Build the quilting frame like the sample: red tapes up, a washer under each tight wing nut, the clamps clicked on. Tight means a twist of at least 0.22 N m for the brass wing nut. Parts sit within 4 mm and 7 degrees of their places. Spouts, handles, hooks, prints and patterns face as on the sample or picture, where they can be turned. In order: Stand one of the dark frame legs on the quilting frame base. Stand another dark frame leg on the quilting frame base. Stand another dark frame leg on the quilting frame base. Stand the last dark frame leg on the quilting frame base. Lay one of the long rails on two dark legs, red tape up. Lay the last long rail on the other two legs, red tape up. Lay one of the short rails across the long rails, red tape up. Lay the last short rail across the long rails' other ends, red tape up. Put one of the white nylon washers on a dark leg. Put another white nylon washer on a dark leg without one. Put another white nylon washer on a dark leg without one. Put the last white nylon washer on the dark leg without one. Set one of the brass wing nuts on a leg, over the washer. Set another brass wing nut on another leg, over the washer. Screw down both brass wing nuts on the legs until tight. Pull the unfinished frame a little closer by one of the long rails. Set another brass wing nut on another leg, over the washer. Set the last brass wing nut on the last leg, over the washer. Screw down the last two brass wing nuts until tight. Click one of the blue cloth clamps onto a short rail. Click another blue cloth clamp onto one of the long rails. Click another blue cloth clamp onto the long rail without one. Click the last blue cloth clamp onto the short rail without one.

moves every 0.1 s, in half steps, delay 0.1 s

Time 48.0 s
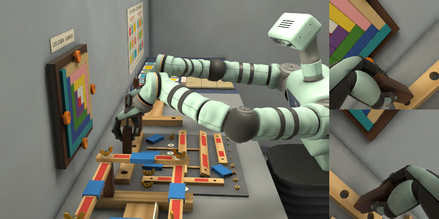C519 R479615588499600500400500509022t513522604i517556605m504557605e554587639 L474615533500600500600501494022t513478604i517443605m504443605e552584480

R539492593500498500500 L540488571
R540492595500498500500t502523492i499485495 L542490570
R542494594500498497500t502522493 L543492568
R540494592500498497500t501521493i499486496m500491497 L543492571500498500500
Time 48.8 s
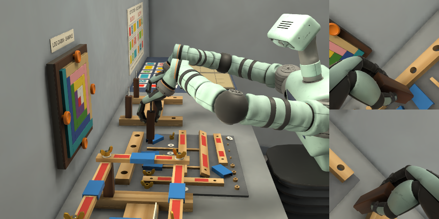C519 R495613629500600500400500506023t513521604i517556605m503557605e573588677 L492613564500600500600500496022t513478604i517443605m504443605e548578495

R539494591499498498500 L541494568
R538494589t501520494i499488496 L539492567
R538494586502498499500t501521493i499487496 L540492564500498500500
R536494580 L536494556
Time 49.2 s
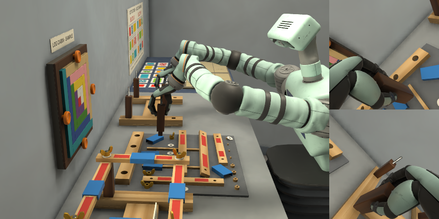C519 R503613649500600499400500505023t513521604i518556605m503557605e587587689 L500613580500600499600500496022t513478604i517443605m504443605e547574507

R530492572500498500500t501522493 L531494548
R524492556t502523492i499486495m500491497 L524494537
R519494540 L519496525
R511496519502500499500 L511496512
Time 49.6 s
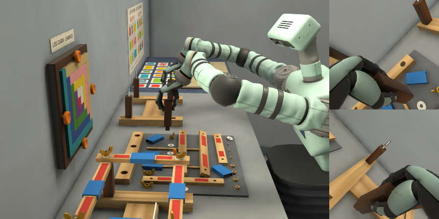C519 R509612663500600499400500504022t513521604i517556605m503557605e597586695 L506612589500600499600500496022t513478604i517443605m504443605e548573515

hold
hold
hold
hold
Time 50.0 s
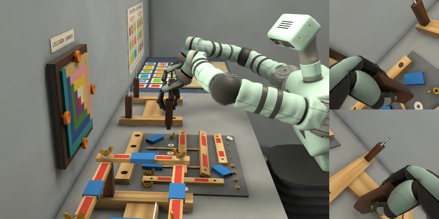C519 R509612664500600500400500504022t513521604i517556605m503556605e598586695 L506612590500600500600500496022t513478604i517443605m504443605e548573515

hold
R502494496 L502496496
R500494494 L502496493
R500496494
hold
R503496497
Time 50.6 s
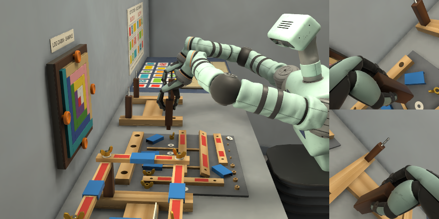C519 R509612663500600500400500504022t513521604i517556605m503556605e597586695 L506612589500600500600500496022t513478604i517443605m504443605e548573515

hold
Rt501523492i500486496 B500498500
B500490500
B500477501
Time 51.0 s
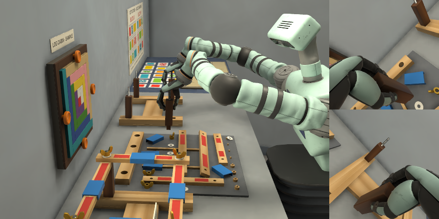C519 R509612664500600500400500504022t513521604i517556605m503557605e597586697 L506612590500600500600500496022t513478604i517443605m504443605e548573517

B499464501
Rt500521493i500487496m501492497 B499453500
B499446500
Rt500520493i500488496 B499441501
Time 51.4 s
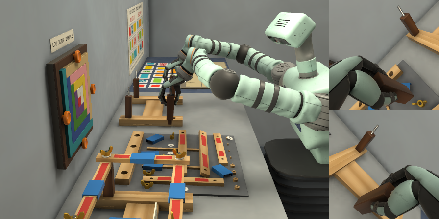C519 R511612684500600500400500504023t513521604i518556605m503557605e599586716 L508612610500600500600500497022t513478604i517443605m504443605e550573536

Rt501520494i499488496 B499440501
B499442500
Rt502522493i499487496 B499447500
B499455500
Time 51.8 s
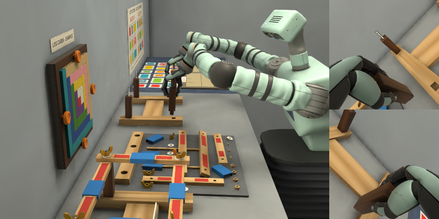C519 R513613710500600499400500503023t512521604i518556605m504557605e601586742 L510612636500600499600500497022t513478604i517443605m504443605e552573561

B499465500
B500478500
Li500517494m500507498 B500491500
hold
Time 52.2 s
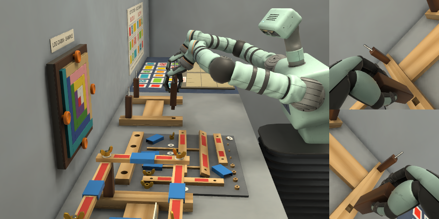C519 R514613721500600499400500503023t512521604i518556605m504557605e601586752 L511612647500600499600500497022t513478604i517443605m504443605e553573571

hold
hold
hold
hold
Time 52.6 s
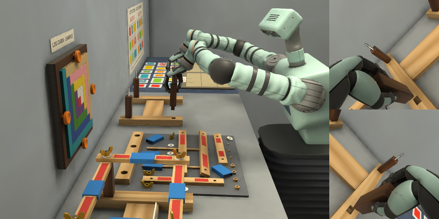C519 R514612720500600500400500503023t512521604i518556605m504557605e602586752 L511612646500600500600500497022t512478604i518444605m503443605e553573572

hold
Lt503476492i499516495
hold
hold
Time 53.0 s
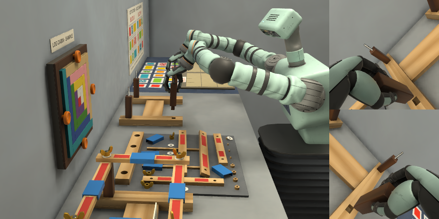C519 R514612720500600500400500503023t512521604i518556605m504557605e602586752 L511612646500600500600500497022t513478604i518443605m503443605e553573572

R505506493500496500500 L503508495499500498500
R506518489503492500500 L503520492497500497500
R505522490t503522493 L503524492
R503518495 L503520495t503477492i500515495m500507498
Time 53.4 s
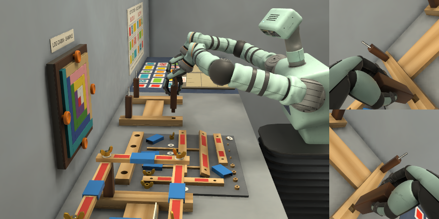C519 R514616719500600501400500500023t512521604i518556605m504557605e602587753 L511616645501600498600499497022t513478604i518443605m503443605e552575571

R503510497 L503510497
hold
Lt503478492m500506498
L503496497
R502498496 L503498497
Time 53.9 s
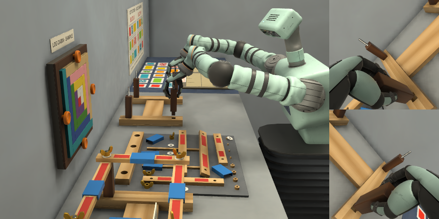C519 R514618719500600501400500500023t513521604i518556605m504557605e602588753 L511618645501600498600499497022t513478604i519444605m503443605e552575571

R502510499 L504510499499502498500t502479493i499514495
R501522502 L503522500
R501526502 L503526500499502498500
R502524499 L503524497
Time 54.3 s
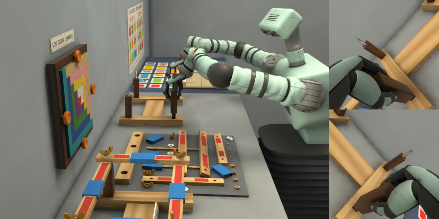C519 R514622719500600501400500500023t513521604i518556605m504557605e603589753 L511622645502600497600498496022t513478604i519444605m503443605e552578572

R503514497 L503512497t503477492i498515495m500507498
Lt503475491i498516495
L500504497
Rt503523492
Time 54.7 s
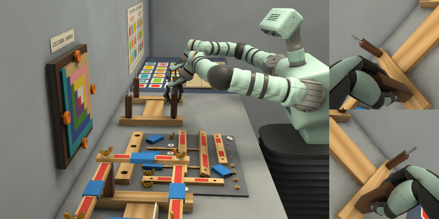C519 R514624719500600501400500500022t513521604i518556605m504557605e603590753 L512624645502600497600498495022t513478604i518443605m503443605e551579572

R502504499 L500504497i500517494
R500516497 L499516498
R499530498t503524492i499486496 L499530498
R499530498i499486495m500491497 L499532498
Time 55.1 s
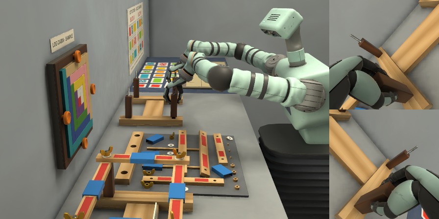C519 R514626719500600501400500500022t514521604i518556605m504557605e603591753 L511626645502600497600498495022t513478604i519444605m503443605e551581572

R499524498 L500526500500500500500
R499528498t502523492 L498528501t502474491i498516495m501507497
R497530500t502524491i500485495 L498530501
Rt502526491i500484495m500490497
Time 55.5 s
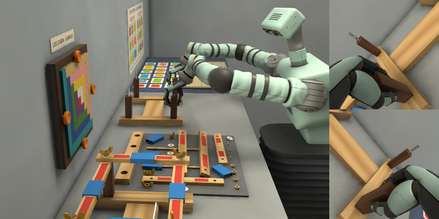C519 R514627719499600501400499500022t513521604i517556605m503556605e602592753 L511628645502600498600498495022t513478604i519444605m503443605e551582572

R497526500t502528489i500483494 L496526501t503473490m500508498
R498518501m501490496 L497516500t503471489i499518494m500508498
R500508500 L498504501t503470488
R500502500502500499500t502527491i499484495m501490497 L500498500t503471488
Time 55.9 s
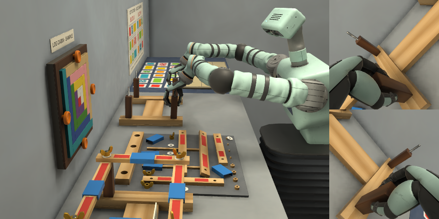C519 R514627719500600501400500500022t513521604i518556605m504556605e602592753 L511628645503600498600497495022t513479604i519445605m504444604e551582572

R502496499t502526491i499485495m500491497 L503494500t503472489i498516494
Rt502525491i499486495 L503492500t503473491i498514495m500506498
Rt502524492i499487496m500492497 Lt503475492i498513496
Rt502522493i499489496m500493497 Lt503476492i499512496m500505498
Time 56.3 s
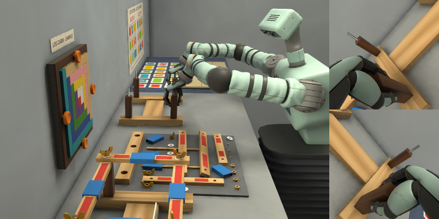C519 R514627719501600501400501500022t513521604i518555605m504556605e603591753 L511627645503600497600497495022t512480605i518445605m503444605e551581572

Rt501521494i500489497 Lt502479493i500511496m500504498
Rt501515496i500492498m500495498 Lt501485496i500508498m500503499
Rt500505499i500497499m500498499 Lt500495499i500503499m500501499
Rt500499500i499500500m500501500 Lt500501500i499500500m500499500
Rt500499500i500501500m500501500 Lt500501500i500499500
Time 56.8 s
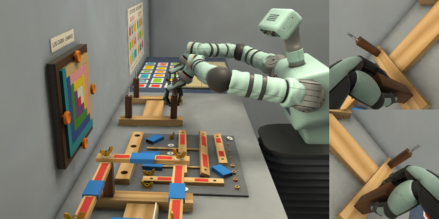C519 R514627719501600501400501500024t513520605i518556605m504557605e603591753 L511627645503600497600497495024t512481605i518444605m503443605e551580572

Rt500499500i500502500m500502500 L503498497t500501500i500498500m500498500
Rt500498500i500502500m500502500 Lt500502500i500497500m500497500
Rt500495500i500506500m500506500 Lt500506499i500494500m500494500
Rt500494500i500507500m500507500 Li500493500m500494500
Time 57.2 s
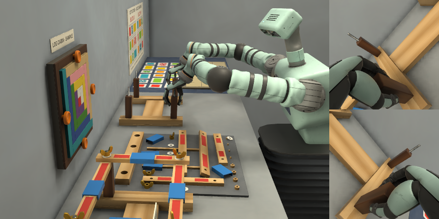C519 R514627719501600501400501500029t513518605i517559605m504559605e603591753 L511627645502600497600498495029t512483605i517442605m503441605e551580572

Rt500496500i500505500 Lt500504500
Lt500501500
R503494497i500501500 L502496499
R503472497 L502484499
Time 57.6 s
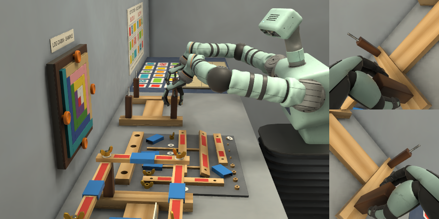C519 R514627719501600501400501500039t513513605i517564605m504565605e603591753 L511627645502600497600497495039t512488604i518435605m503436605e551580572

R502446496 L503470497
R505428485 L505460496
R509422468500502500500 L502452496
R513436441 L501446492
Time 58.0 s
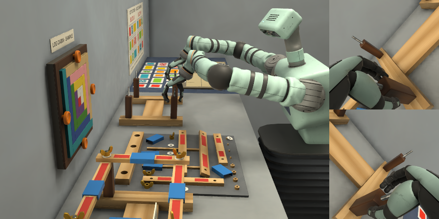C519 R515615717501600501400501500040t513513605i517565605m504565605e601586752 L511620645502600497600498495039t512487604i518435605m503436605e552576572

R516456417500502500500 L498444486501500502500
R516466406500504500500 L493448474
R518472405 L490454461501498502500
R519474404498502501500 L490458455503498503500
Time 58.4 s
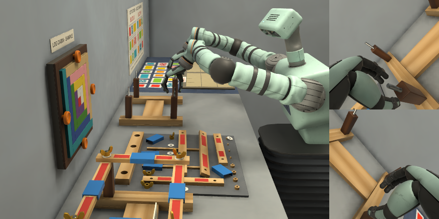C519 R518606699501600501400500503040t513513605i517565605m504565605e592582746 L510609641502600498600498496039t512487604i518435605m503436605e553571567

R519476404498502501500 L490460455
R521476405500504500500 L489466457501500502500
R519476406 L489470460501500502500
R517478413498502501500 L491474465501500502500
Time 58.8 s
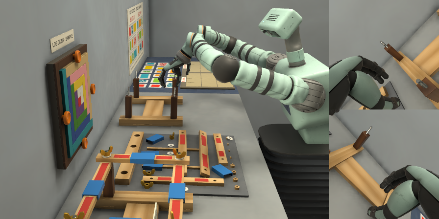C519 R522601678500600501400500505040t513513605i517565605m504565605e582577736 L507601632500600499600500496039t512487604i518435605m503436605e555568560

R517480425498502501500 L492478470
R514484440 L495482476
R510486454 L497484481501500502500
R507492475 L501490489
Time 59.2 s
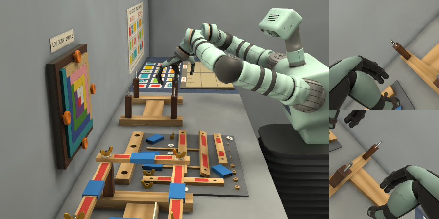C519 R524598663500600501400499506040t513513605i517565605m504565605e576571727 L505597626500600500600500496039t512487604i518435605m503436605e556567555

L502496496
hold
hold
hold
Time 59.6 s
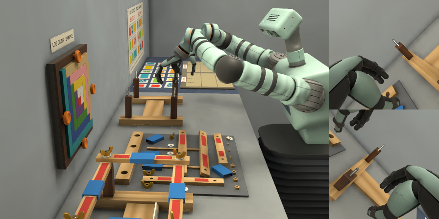C519 R525597661500600500400500506040t513513605i517565605m504565605e576571727 L505597625499600500600501496039t512487604i518435605m503436605e556567555

R502496499500502500500
hold
R502496499500500500500
R503498500
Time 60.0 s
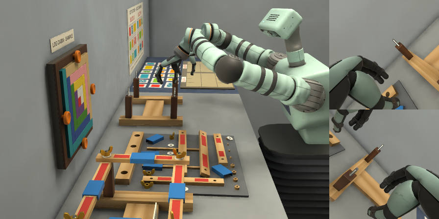C519 R525597661500600500400500507040t513513605i517565605m504565605e576571727 L505597625499600500600501496039t512487604i518435605m503436605e556567555

hold
hold
L503496500
B499503500
B496512500
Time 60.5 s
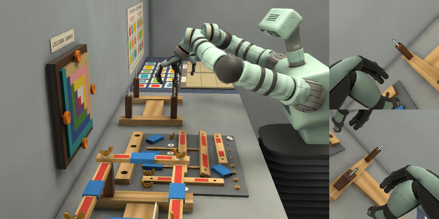C519 R525597661500600500400500507040t513513605i517565605m504565605e576571726 L505597625499600500600501496039t512487604i518435605m503436605e556567555

B493524500
B489536499
B486546499
B484553500
